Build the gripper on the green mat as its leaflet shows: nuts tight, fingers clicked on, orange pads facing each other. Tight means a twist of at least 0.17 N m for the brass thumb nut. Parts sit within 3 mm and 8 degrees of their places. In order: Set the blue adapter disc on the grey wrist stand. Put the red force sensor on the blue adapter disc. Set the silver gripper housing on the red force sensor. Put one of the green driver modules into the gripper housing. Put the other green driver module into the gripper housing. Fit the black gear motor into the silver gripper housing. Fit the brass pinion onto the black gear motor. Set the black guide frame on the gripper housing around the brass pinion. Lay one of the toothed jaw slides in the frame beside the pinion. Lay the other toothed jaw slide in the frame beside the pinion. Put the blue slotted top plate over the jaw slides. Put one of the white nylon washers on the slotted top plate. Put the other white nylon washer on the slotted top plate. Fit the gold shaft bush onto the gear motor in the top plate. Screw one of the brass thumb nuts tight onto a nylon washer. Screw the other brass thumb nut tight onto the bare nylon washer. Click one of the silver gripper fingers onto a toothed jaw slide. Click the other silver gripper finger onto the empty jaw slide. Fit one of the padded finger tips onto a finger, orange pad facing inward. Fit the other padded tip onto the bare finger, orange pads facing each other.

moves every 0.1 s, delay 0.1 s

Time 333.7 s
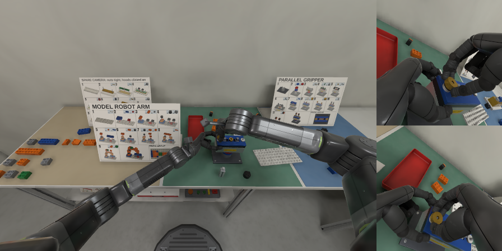C545 R536621351499600500515500599017t514529624i524560625m506561625r490540560l479539554e608575294 L536631351598521500500500400053t515488624i524420625m506420625r490457556l478458551e429622278 E500545

R499498499500504499500t501500500i501501500m500501500e497497504
R500499499499476499500t501499500i500502500m500502500e518490490
R500499499499456500500t501499500i500503500m500503500
R500499498500446500500t500499500i500503500m500503500
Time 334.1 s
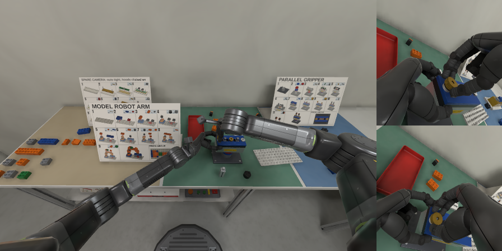C545 R536621351500600500511500599021t514526625i524562625m506563625r490540561l479539555e606575296 L537630351598521500500500400053t515488624i524420625m506420625r490457556l478458551e429622277 E500545

R500499499500445500500t500503499i500496500m500497500r500500505l500500504
R499499499500449501500i499496500e519480486
R499498499500453501500i499495500
R499497500501467501500i499498500m500501501e506485497
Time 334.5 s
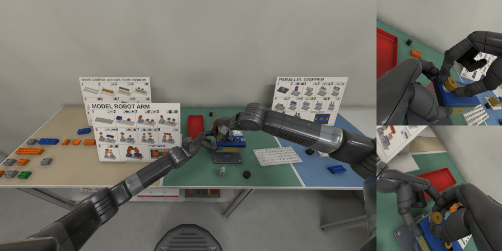C545 R536621351501600500444501583020t515527624i524562626m506561625r490540565l479539559e615570289 L536630351598521500500500400053t515488624i524420625m506420625r490457556l478458551e428622278 E500545

R499498499501486501500t501508498i499495498m500499499r500500499
R500499499500509501500t501513497i499493497m500496498r500500497l500500498
R499499498500529500500t500512497i499494498m500496498l501500497
R499499499500541500500t500509498m500498499r500500497
